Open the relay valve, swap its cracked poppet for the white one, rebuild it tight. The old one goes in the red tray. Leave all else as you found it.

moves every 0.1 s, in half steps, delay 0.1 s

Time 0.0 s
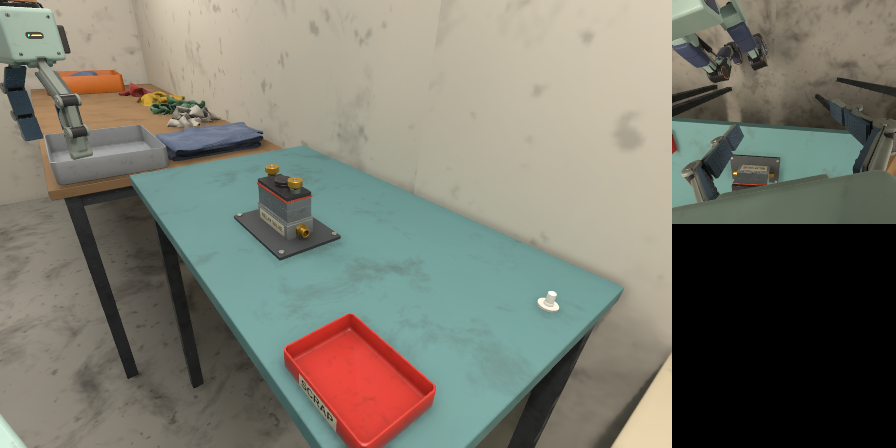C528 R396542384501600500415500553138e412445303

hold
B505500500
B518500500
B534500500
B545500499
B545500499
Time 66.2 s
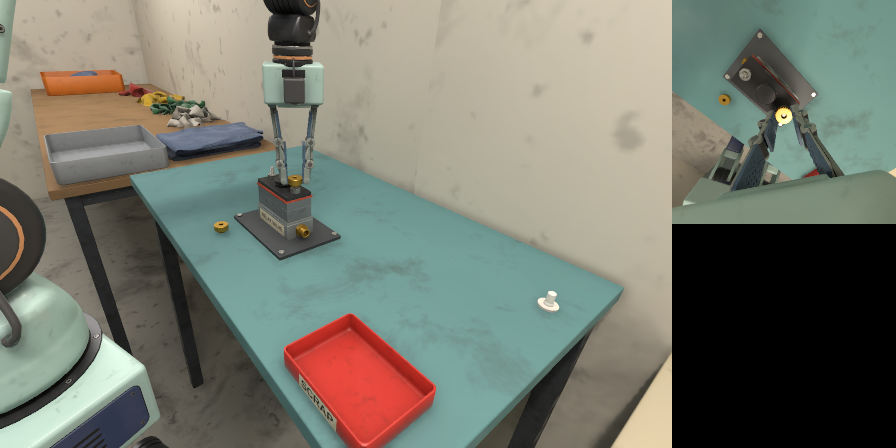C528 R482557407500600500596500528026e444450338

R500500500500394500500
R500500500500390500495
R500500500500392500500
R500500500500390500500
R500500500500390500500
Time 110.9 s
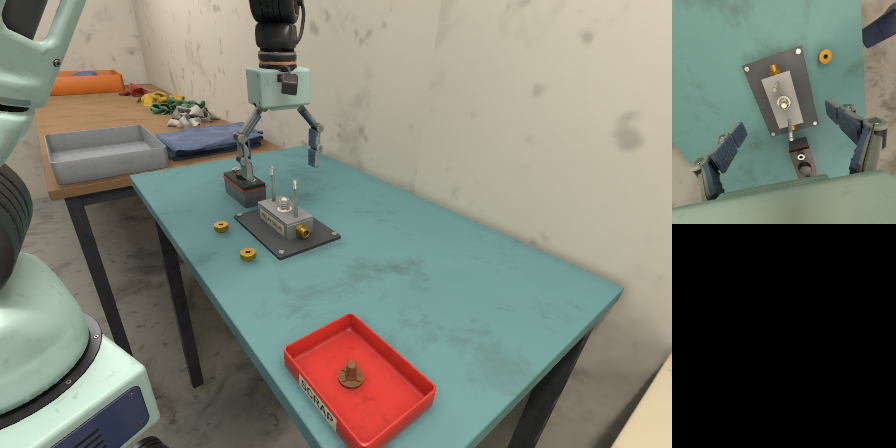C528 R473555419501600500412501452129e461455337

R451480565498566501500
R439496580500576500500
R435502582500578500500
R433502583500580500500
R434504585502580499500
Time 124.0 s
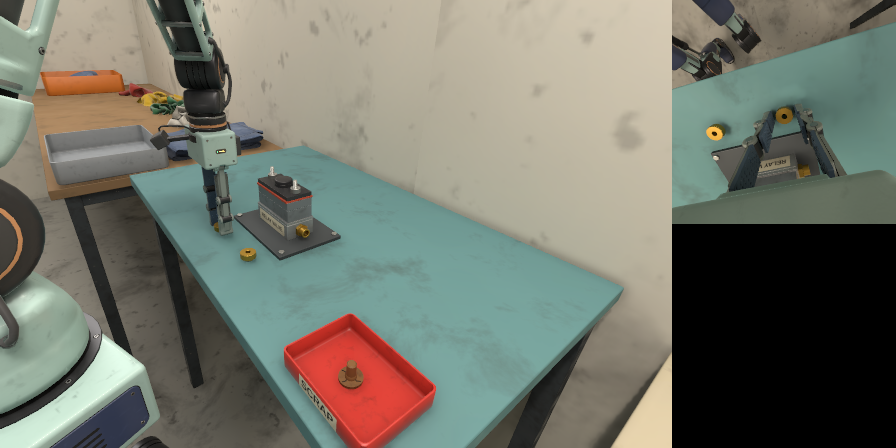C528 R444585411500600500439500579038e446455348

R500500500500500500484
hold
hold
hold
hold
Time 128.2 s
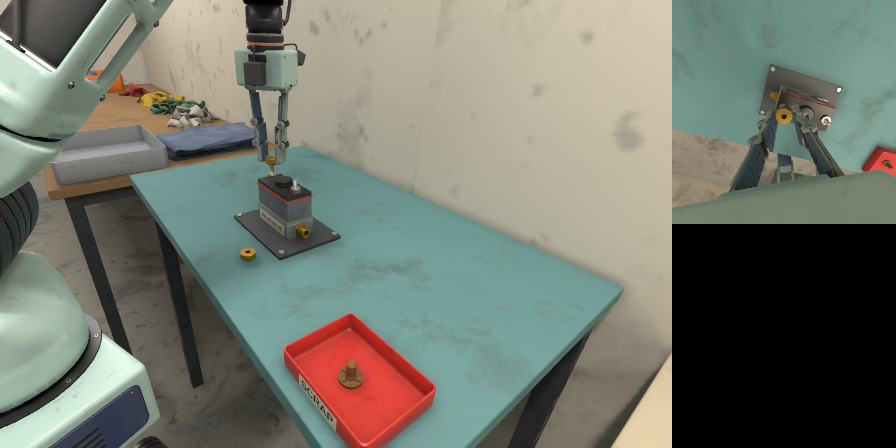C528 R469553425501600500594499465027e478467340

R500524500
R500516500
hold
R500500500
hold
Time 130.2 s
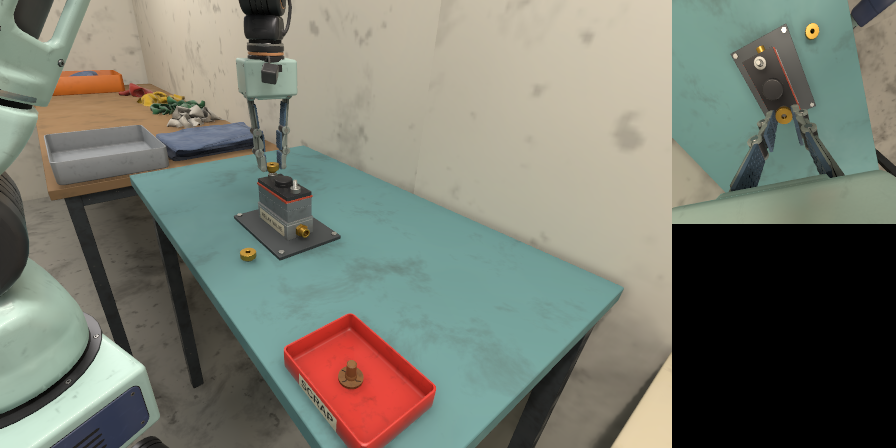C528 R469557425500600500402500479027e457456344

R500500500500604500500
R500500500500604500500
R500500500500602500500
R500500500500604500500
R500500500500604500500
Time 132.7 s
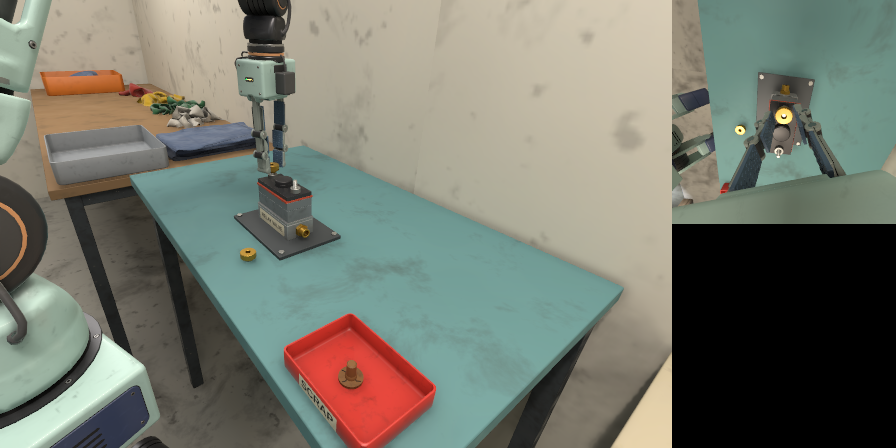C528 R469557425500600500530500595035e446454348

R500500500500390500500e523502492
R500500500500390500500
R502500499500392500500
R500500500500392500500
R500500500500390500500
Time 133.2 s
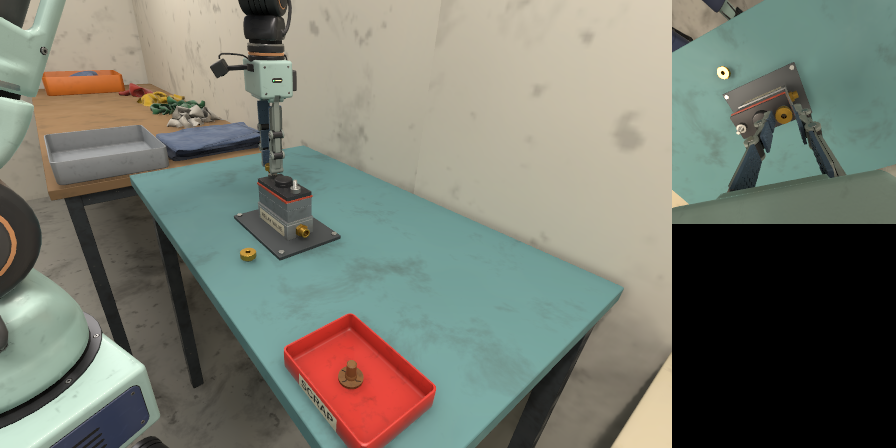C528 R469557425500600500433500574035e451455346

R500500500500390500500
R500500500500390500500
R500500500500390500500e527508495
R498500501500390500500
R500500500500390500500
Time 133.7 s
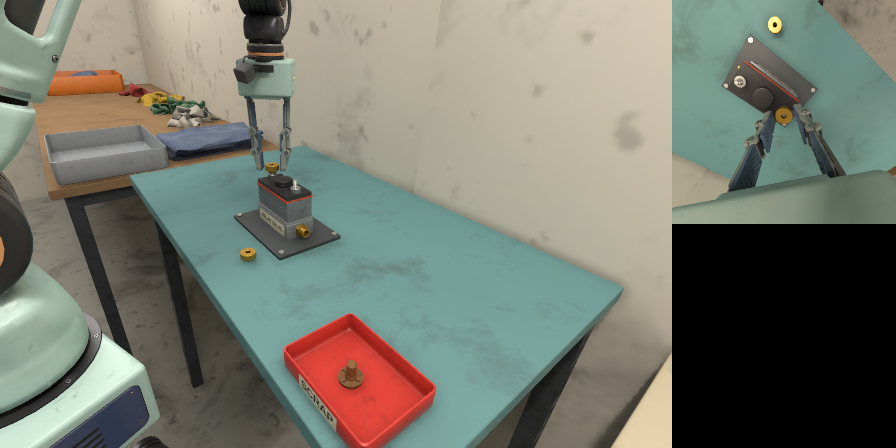C528 R469557425500600500402500479035e457456344

R500500500500390500500
R500500500500390500500
R500502500500392500500
R500500500500390500500e535514493
R500500500500390500500
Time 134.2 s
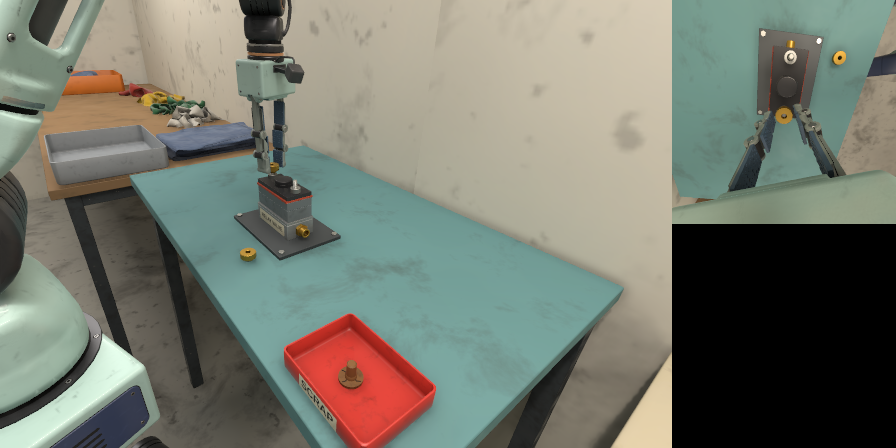C528 R469557425501600500469500405035e465459342

R500500500500392500500
R498500501500392500500
R500500500500390500500
R502502499500390500500
R500502500500392500500e543528495
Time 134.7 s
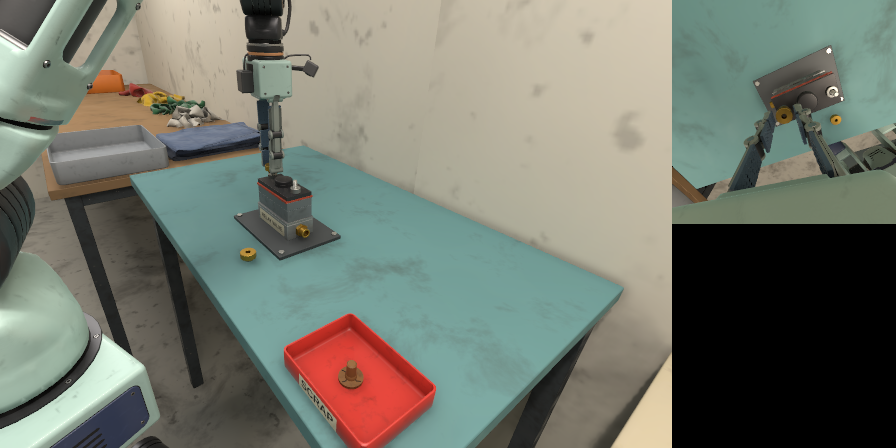C528 R469557425501600500566500425035e474464341

R500500500500398500500
R500500500500438500500
R500500500500478500500
hold
R500500500
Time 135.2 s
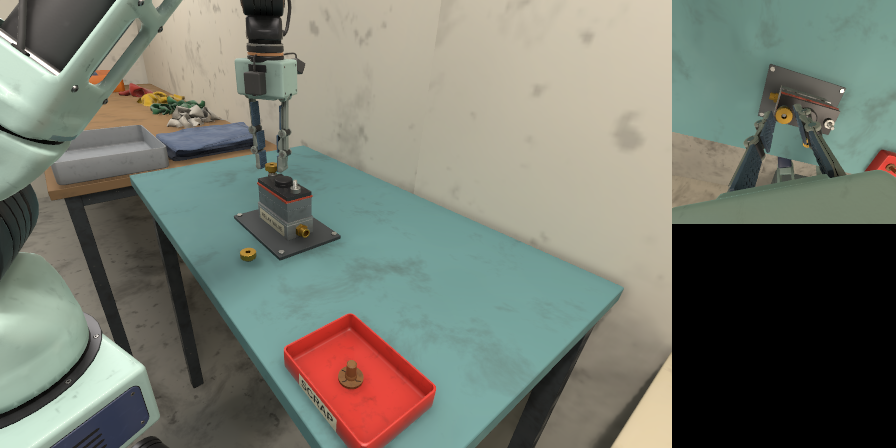C528 R469557425501600500594499465035e479468340

R500500500500502500486
R500500500500508500500
R500500500500522500500
R498500501500558500500
R500500500500592500500
R500500500500606500500
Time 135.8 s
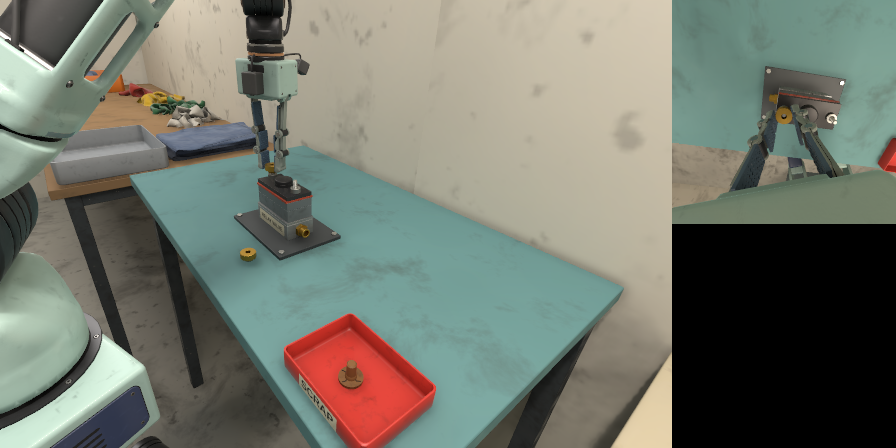C528 R469557425501600500578500438027e475465341

R500500500500610500493
R500500500500612500500
R500500500500610500504
R500500500500610500500
R498500501500610500500e474488507
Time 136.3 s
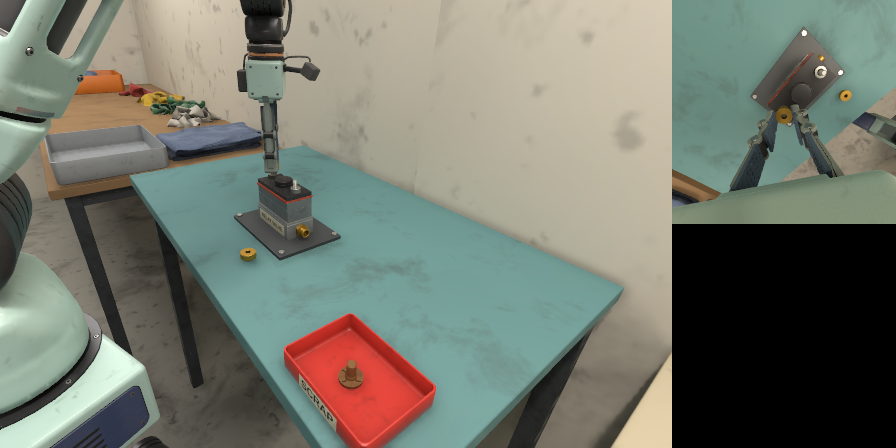C528 R469557425500600500486500401027e465459342

R498500501500610500500
R500500500500610500500
R500500500500610500500
R500500500500608500500
R500500500500610500500
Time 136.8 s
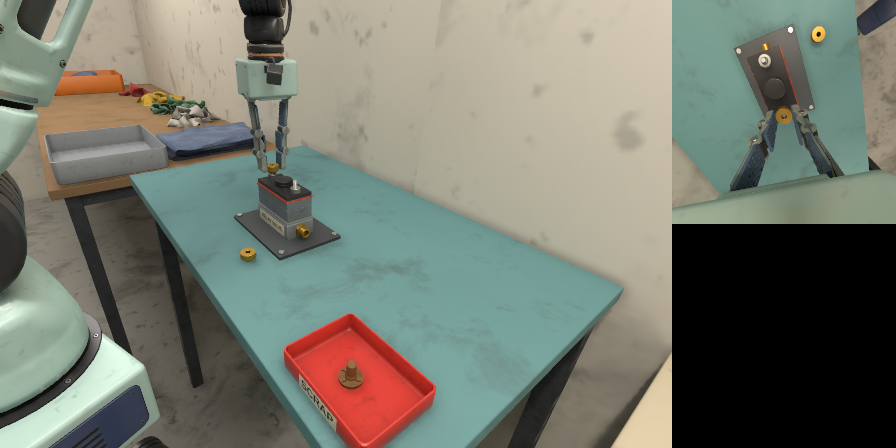C528 R469557425500600500404500472027e457456344

R500500500498610501500
R500500500498612501500
R500500500500610500500
R500500500500610500500e486498503
R500500500500610500500
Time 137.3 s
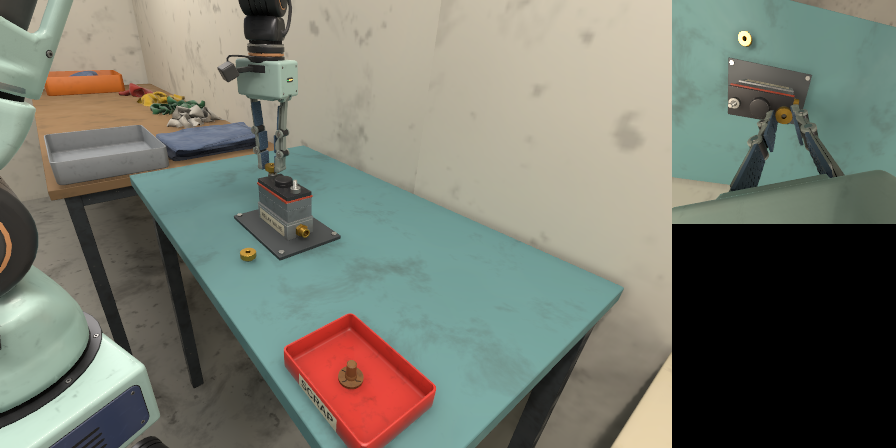C528 R469557425500600500421500561027e452455346

R500500500500608500500
R500500500500608500500
R500500500500610500500
R500500500499610498500
R500500500499610498500
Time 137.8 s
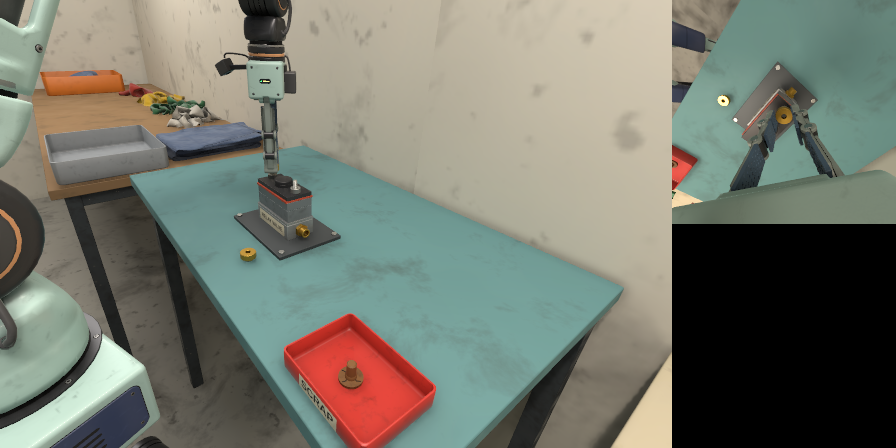C528 R469557425500600500513500599027e446454348

R500500500500610500500
R500500500500608500500
R500500500500602500500
R500500500500564500500e496500502
R500500500500522500500
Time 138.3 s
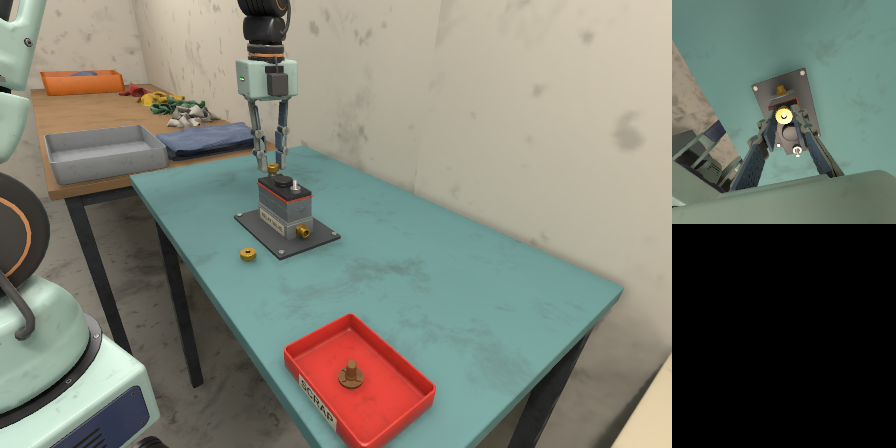C528 R469557425500600500590500543027e443454349

hold
hold
R500500500500492500510
R500500500500478500508
R500500500500442500500
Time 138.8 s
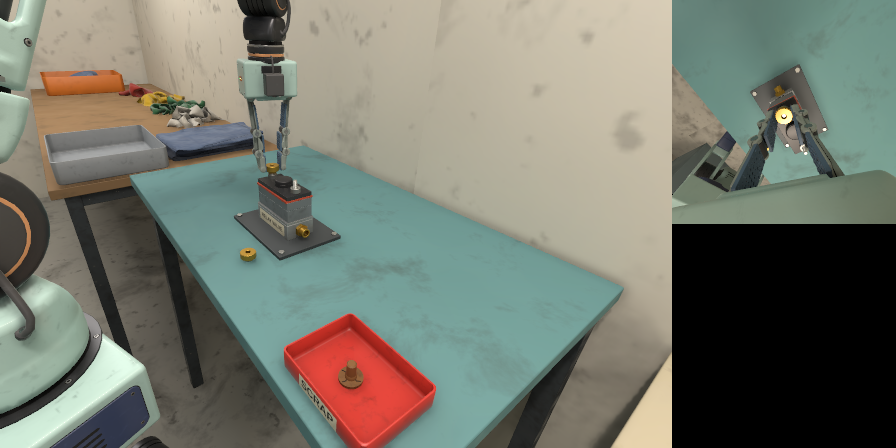C528 R469557425500600500589500546034e443454349

R500500500500408500500
R500500500500394500500
R500500500500392500500
R502500499500390500500
R500500500500388500500
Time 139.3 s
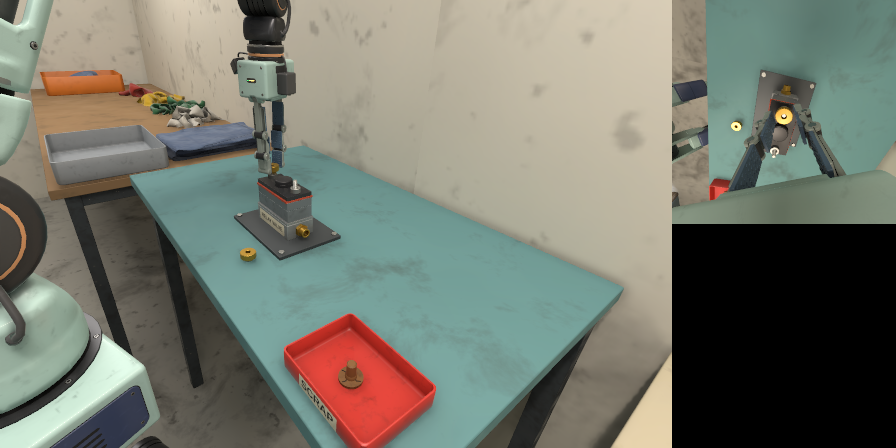C528 R469557425500600500521500598035e447454347

R500500500500390500500
R500500500500390500500e524504494
R500500500500390500500
R500500500500390500500
R500500500500392500500
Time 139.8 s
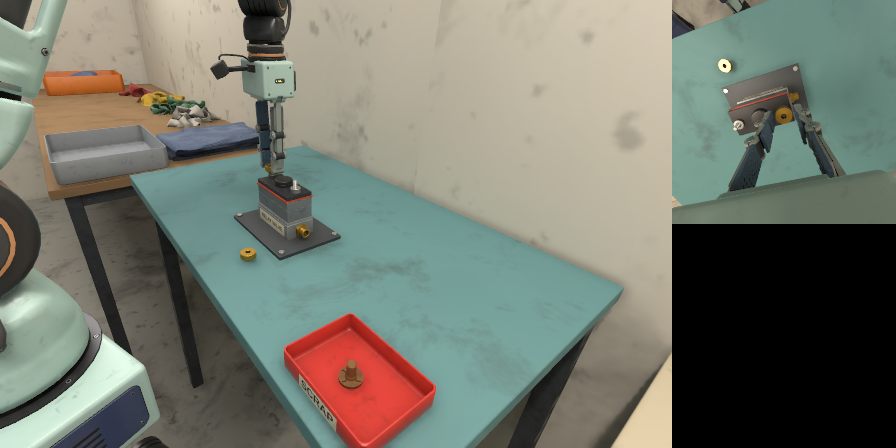C528 R469557425500600500426500567035e452455346

R500500500500390500500
R500500500500390500500
R500500500500392500500
R500500500500390500500e530508493
R500500500500390500500
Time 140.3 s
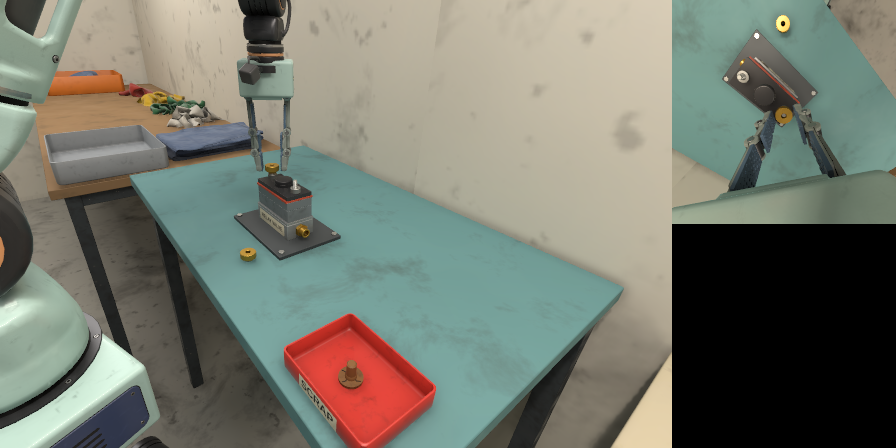C528 R469557425500600500408500460035e459457344

R500500500500390500500
R499502498500390500500
R500500500500390500500
R500500500500392500500
R500500500500390500500e536518495
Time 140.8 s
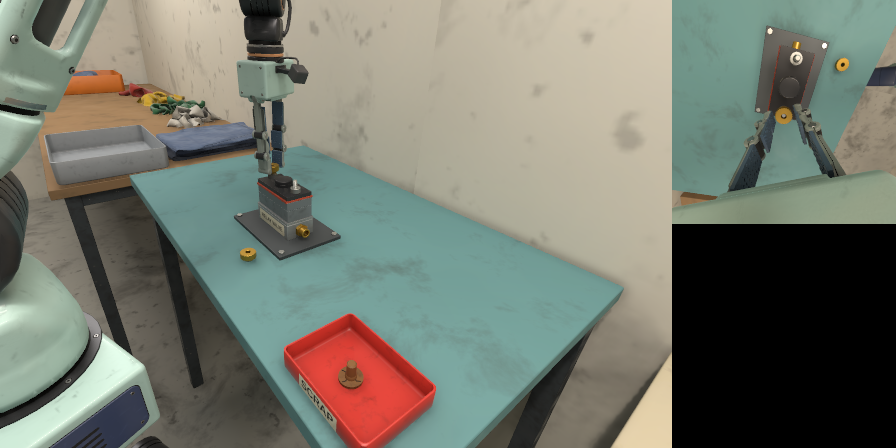C528 R469557425501600500488500401035e466459342

R500500500500390500500
R501500502500390500500
R500500500500390500500
R500502500500390500500
R500502500500398500500e539528497
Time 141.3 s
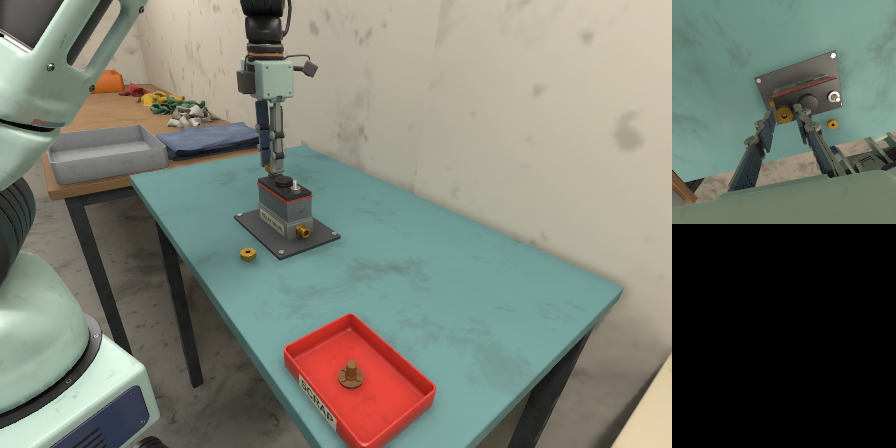C528 R469557425501600500581499441035e476465341

R498500501500438500500
R500500500500480500500
hold
R500500500500500500500
hold
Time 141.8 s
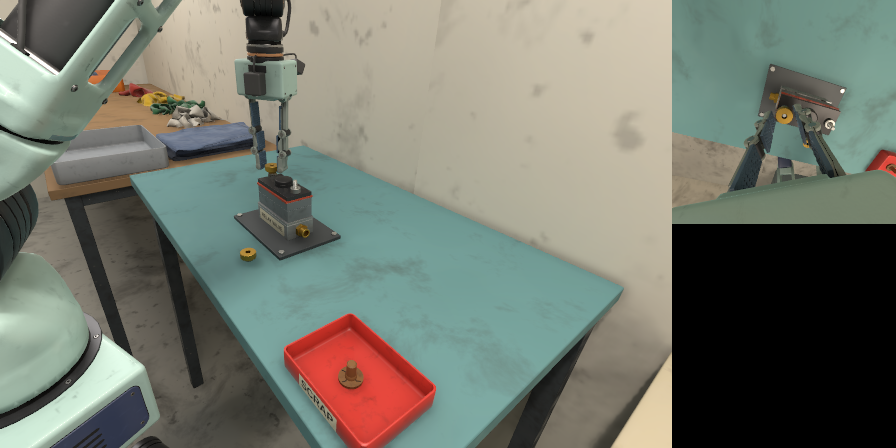C528 R469557425501600500594499466035e479468340

R500500500500502500487
R500500500500508500500
R500500500500522500500
R500500500500558500500
R500500500500592500500
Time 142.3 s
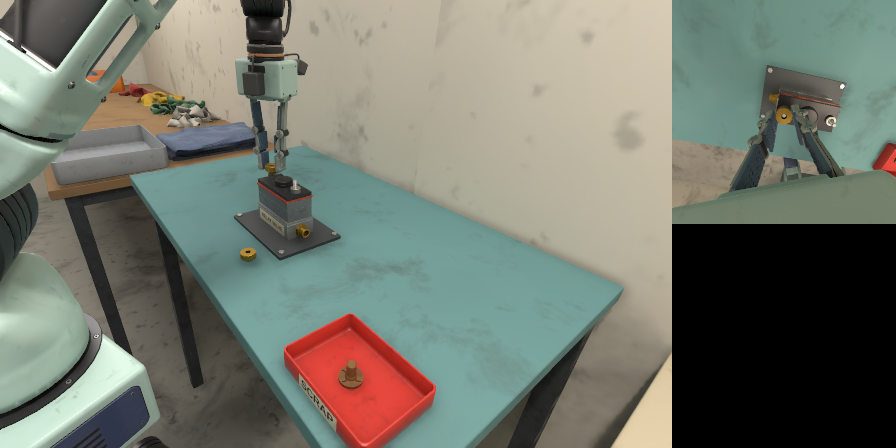C528 R469557425501600500584499446027e477466341

R500500500500608500500
R498500501500608500493
R498500501500608500504
R498500501500610500500
R498500501500610500504
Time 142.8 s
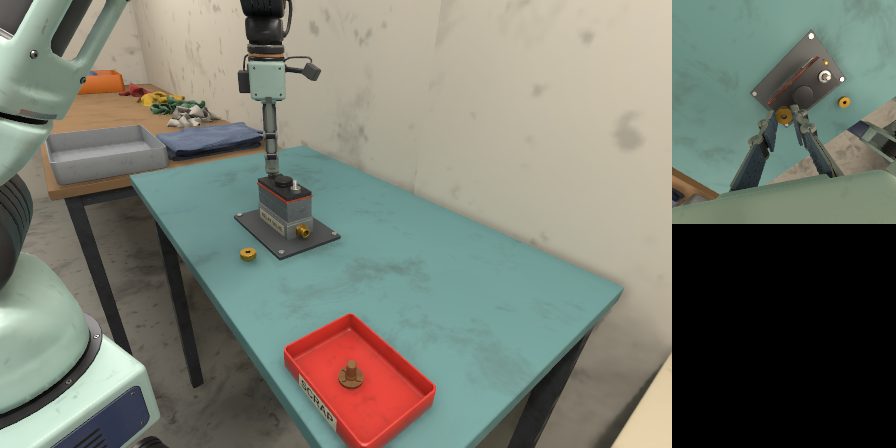C528 R469557425501600500497500400025e467460342

R498500501500612500500e474488507
R498500501500610500500
R498500501500608500500
R498500501500610500500
R498500501500610500500
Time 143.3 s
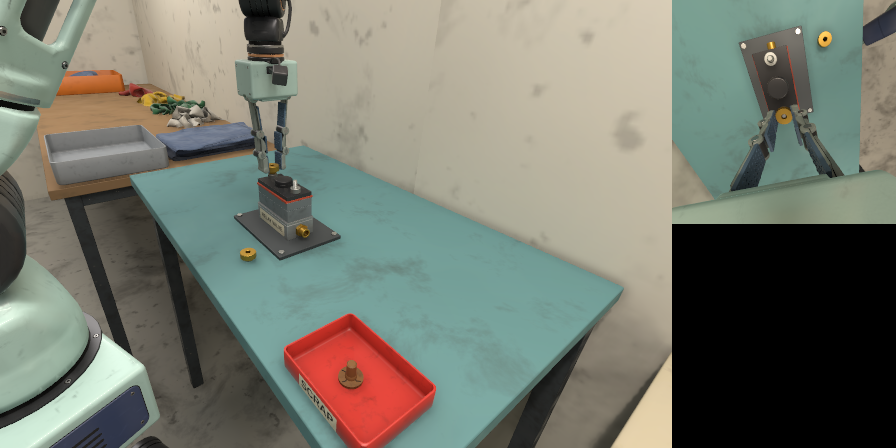C528 R469557425501600500412500453025e459457344

R498500501500610500500
R499500503500610500500
R499500503500610500500
R501500502500608500500
R501500502500610500500e486498503
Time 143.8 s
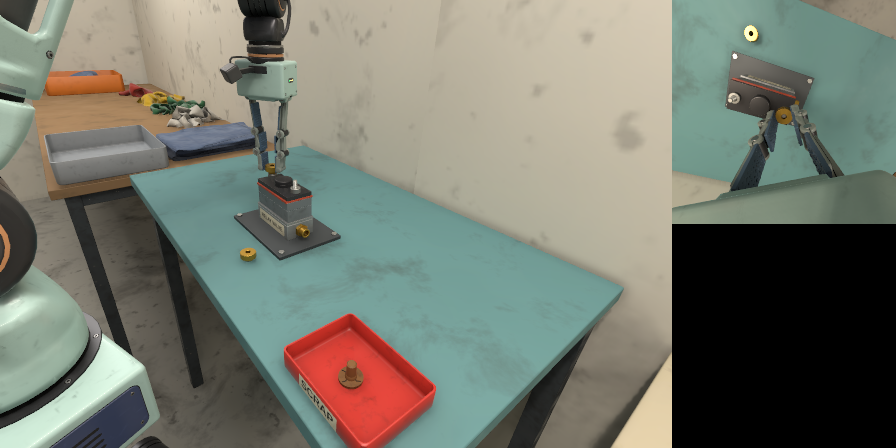C528 R469558425500600500415500552025e452455346

R501500502500610500500
R501500502500610500500
R501500502500610500500
R501500502500610500500
R500500500500610500500
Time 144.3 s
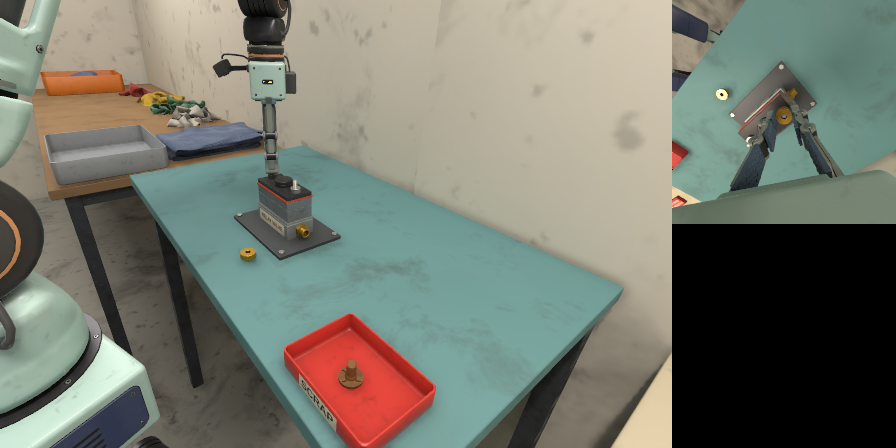C528 R469558425500600500502500600025e447455347

R500500500500612500500
R500500500500612500500
R500500500500610500500
R500500500500602500500
R500500500500564500500e496500502
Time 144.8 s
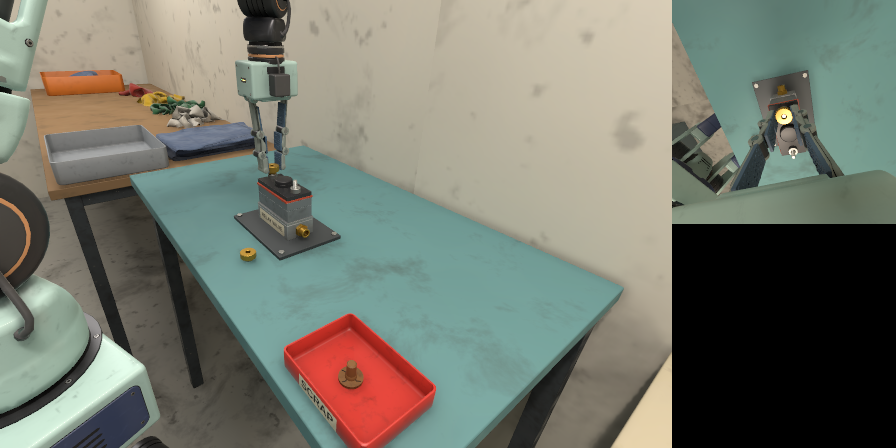C528 R469558425500600500589500545025e442454349

R500500500500522500500
hold
hold
R500500500500492500510
R500500500500478500500
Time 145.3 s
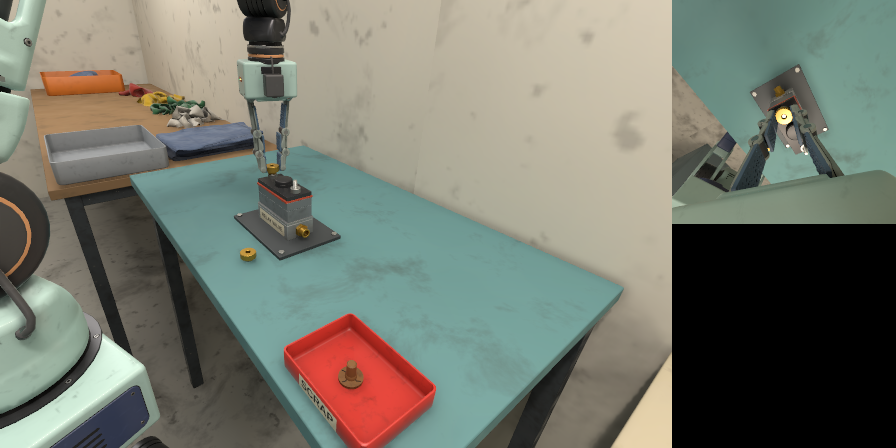C528 R469558425500600500590500543028e443454349

R500500500500442500500
R502500499500408500500
R502500499500394500500
R500500500500390500500
R500500500500390500500
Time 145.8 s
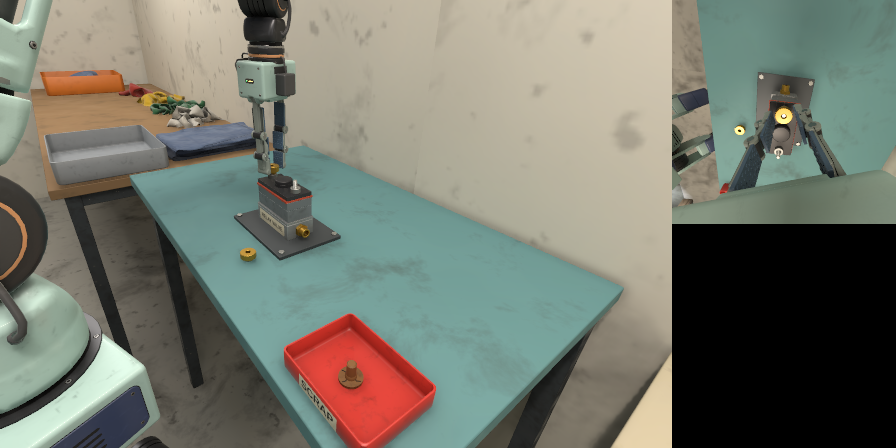C528 R469558425500600500531500595035e446454348

R500500500500390500500
R500500500500388500500
R500500500500390500500e523504492
R500500500500392500500
R500500500500390500500
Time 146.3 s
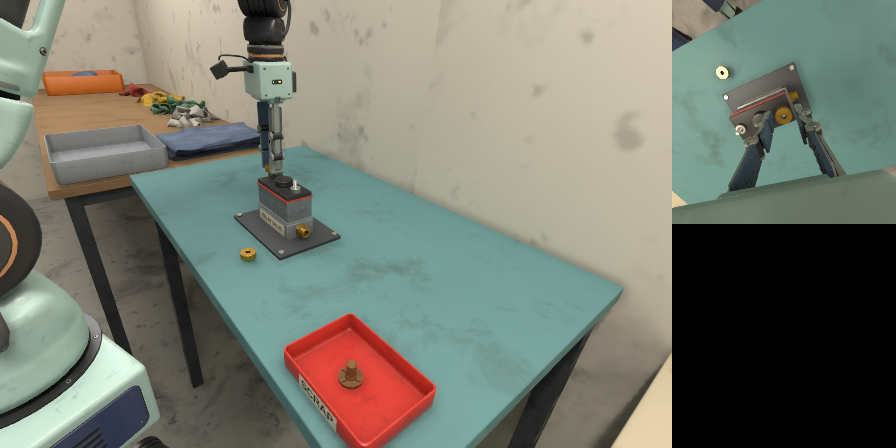C528 R469558425500600500433500575035e451455346

R498500501500390500500
R500500500500392500500
R500500500500390500500
R500500500500390500500
R500500500500390500500e530508493
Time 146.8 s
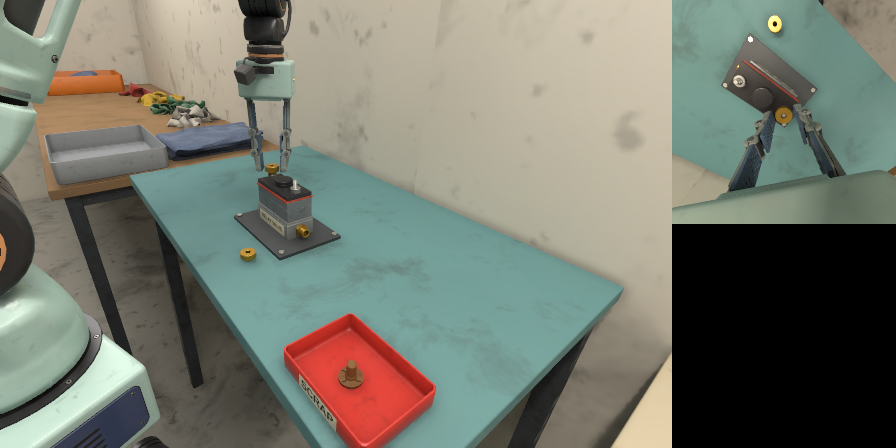C528 R469557425500600500402500480035e456456345

R500500500500390500500
R502500499500392500500
R499500498500390500500
R500500500500390500500
R500500500500390500500
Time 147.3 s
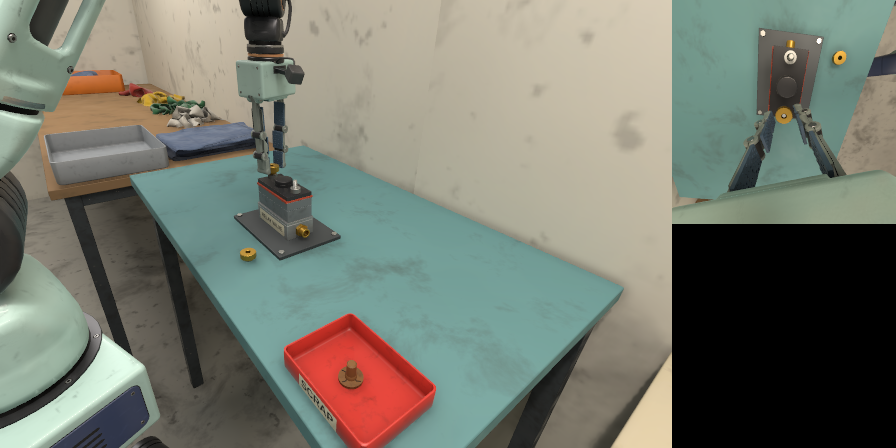C528 R469557425501600500468500405035e464459343

R500502500500390500500e537518494
R500500500500390500500
R500500500500390500500
R500500500500390500500
R500502500500390500500
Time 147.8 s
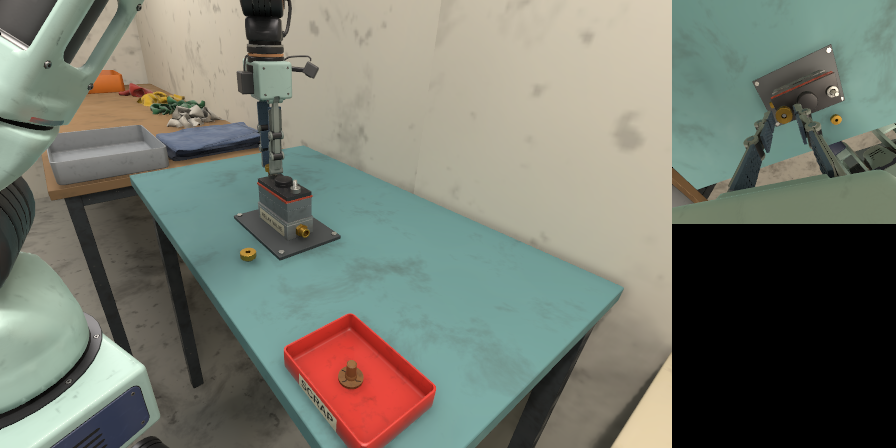C528 R469557425501600500566500425035e474464341

R500500500500398500500
R500500500500436500500
hold
hold
hold
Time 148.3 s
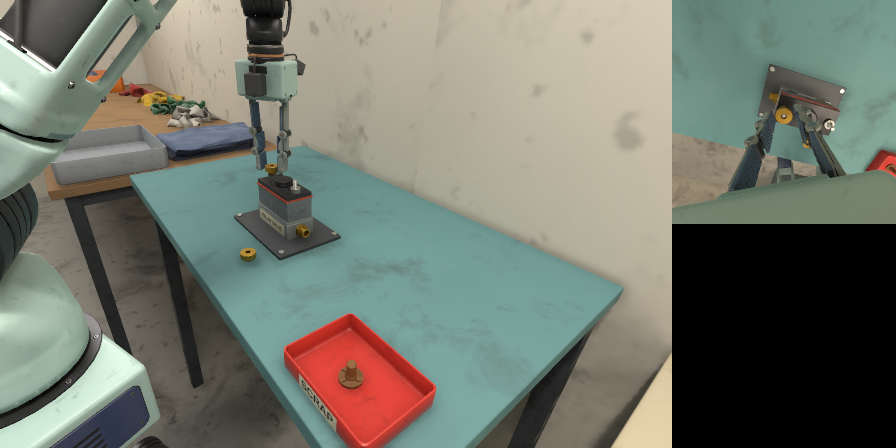C528 R469557425501600500594499465035e478467341

R500500500500508500486
R500500500500522500500
R498500501500558500500e486490503
R500500500500592500500
R500500500500608500500
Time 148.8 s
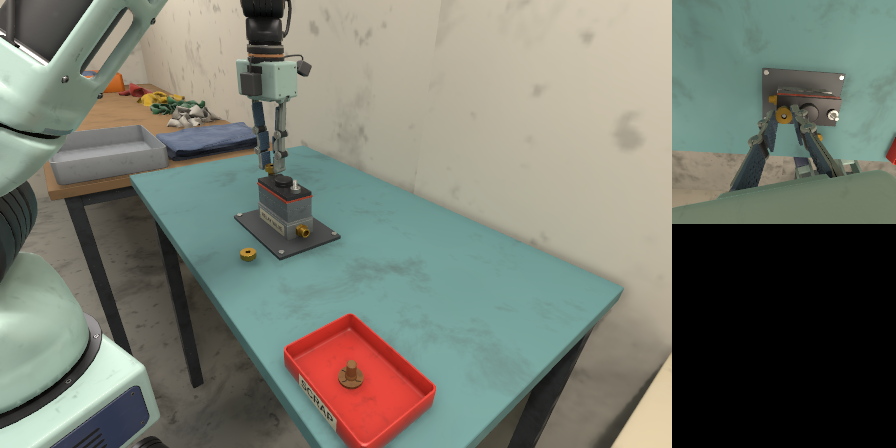C528 R469557425501600500571500430026e475465341

R500500500500608500495
R500500500500610500500
R500500500500610500500
R498500501500610500500
R498500501500610500500
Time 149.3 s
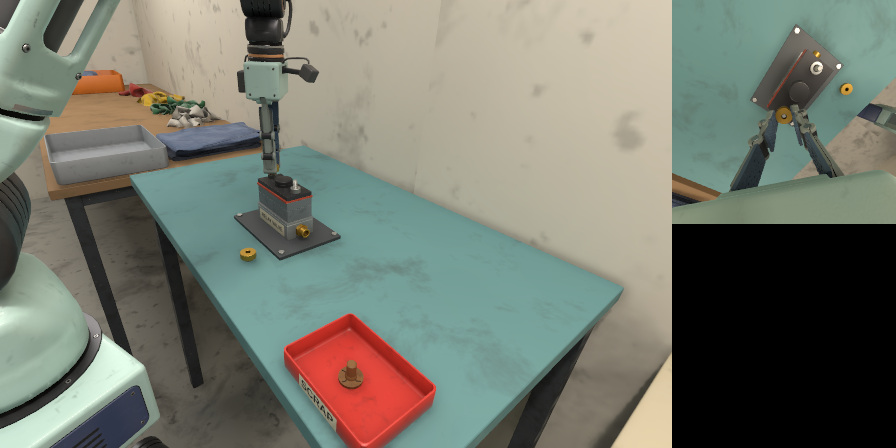C528 R469558425500600500476500403025e465459343

R500500500500610500500
R500500500500610500500e479492507
R500500500500608500500
R500500500500610500500
R500500500498610501500
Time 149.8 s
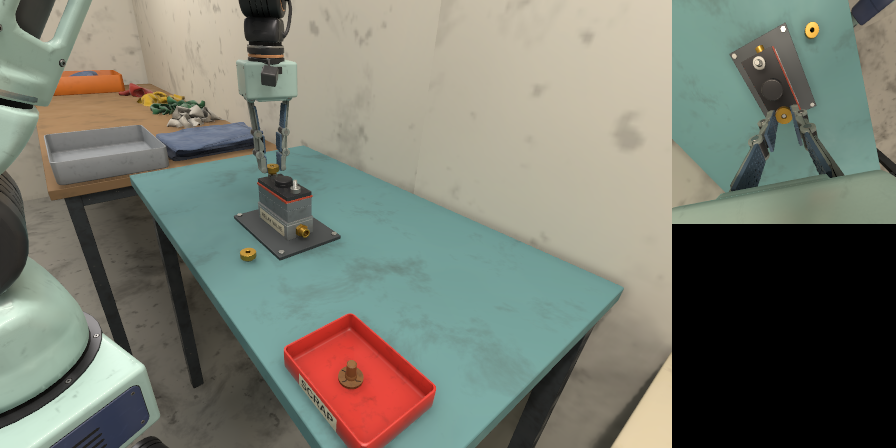C528 R469558425500600500402500483025e458456344

R500500500498610501500
R500500500500610500500
R500500500500610500500
R500500500500610500500
R500500500500610500500
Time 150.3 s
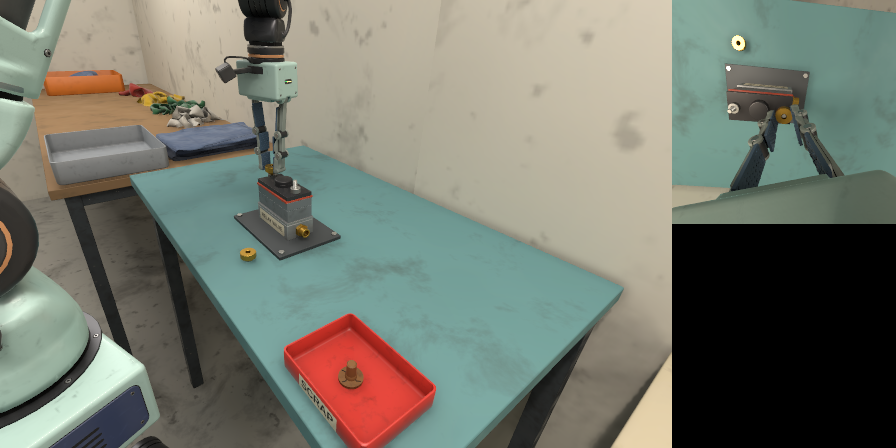C528 R469558425500600500436500577025e451455346

R500500500500608500500
R500500500500608500500e488500504
R500500500500610500500
R500500500500610500500
R500500500500612500500
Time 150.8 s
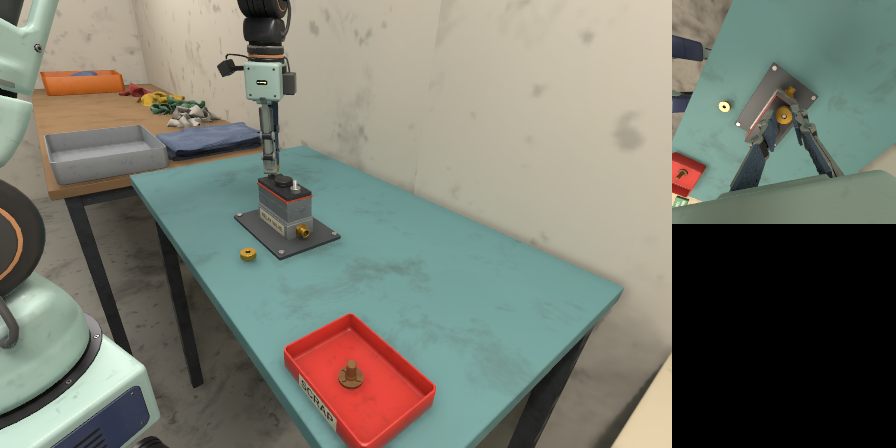C528 R469558425500600500533500595025e446454347

R500500500500612500500
R500500500500610500500
R500500500500602500500
R500500500500564500500
R500500500500522500500
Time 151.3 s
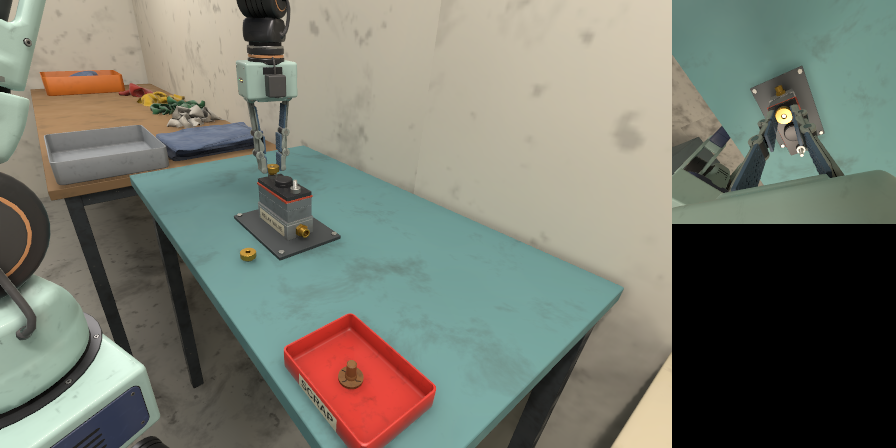C528 R469558425500600500590500543025e442454349

hold
hold
R500500500500492500510
R500500500500478500500
R500500500500442500500
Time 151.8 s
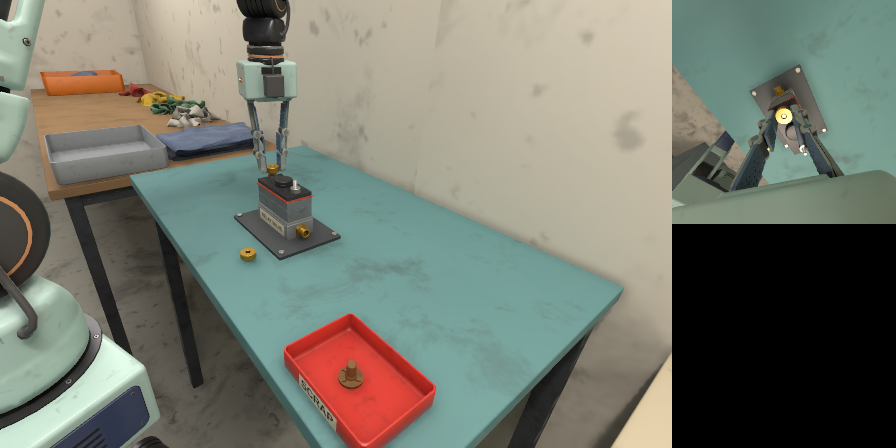C528 R469558425500600500588500548033e442454349

R500500500500408500500
R500500500500394500500
R500500500500392500500e524502494
R500500500500390500500
R502500499500390500500
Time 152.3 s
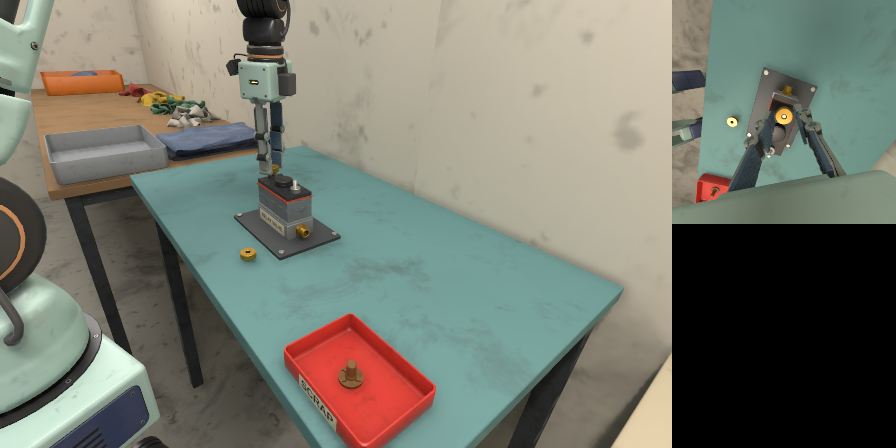C528 R469558425500600500510500599035e447454347

R500500500500390500500
R500500500500390500500
R500500500500390500500
R500500500500388500500
R500500500500390500500
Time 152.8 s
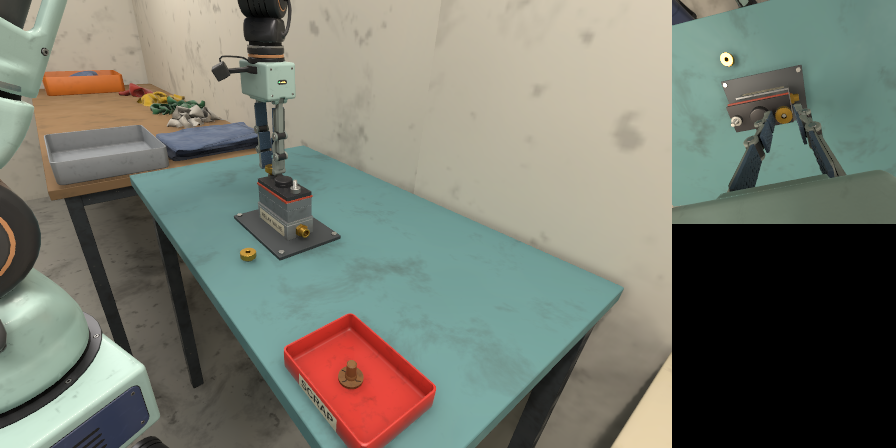C528 R469558425500600500414500550036e452455346

R500500500500390500500
R500500500500390500500e528508494
R500500500500390500500
R500500500500390500500
R500500500500392500500
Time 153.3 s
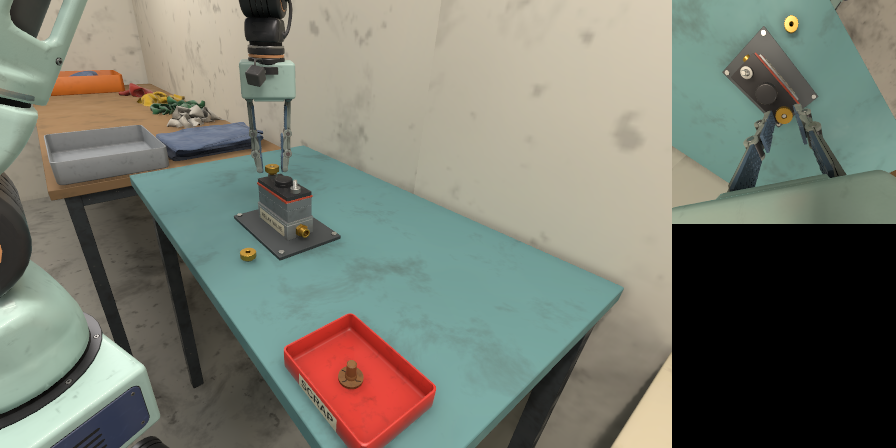C528 R469558425500600500413500450036e459457344

R500500500500390500500
R500500500500390500500
R500500500500392500500
R500500500500392500500e535514493
R500502500500390500500
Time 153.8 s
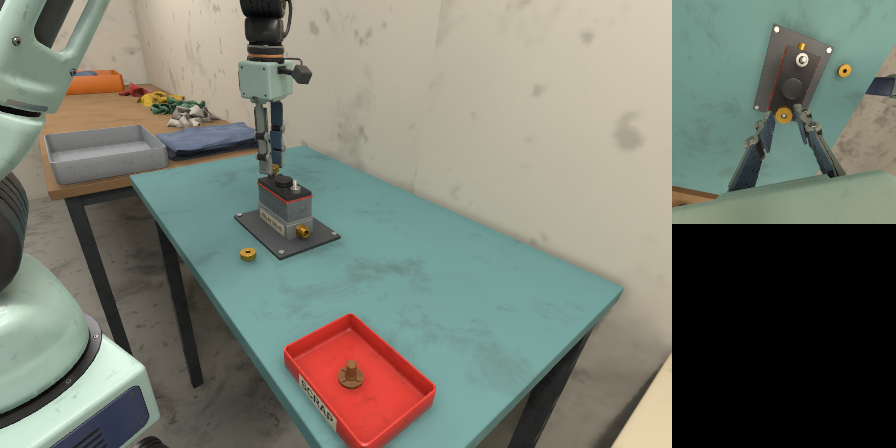C528 R469558425500600500489500401035e466460342

R500502500500390500500
R500500500500390500500
R500500500500390500500
R500500500500392500500e540526494
R500500500500398500500
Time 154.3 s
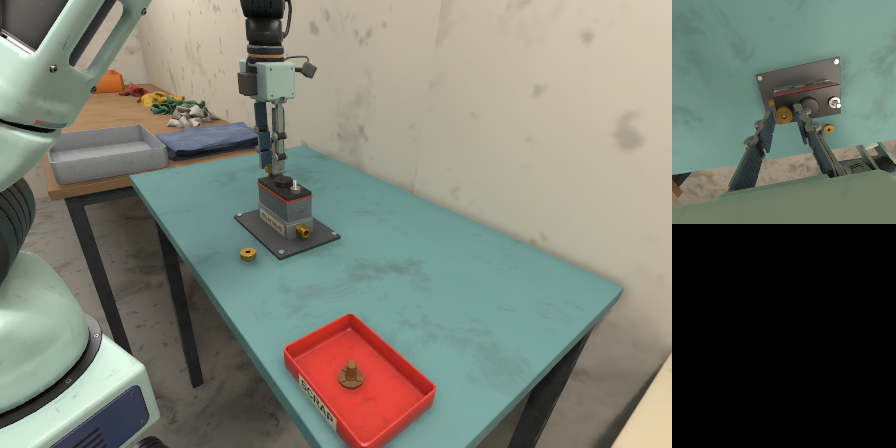C528 R469558425501600500580499441036e476465341

R500500500500438500500
R500500500500480500500
hold
hold
R500500500501506502482
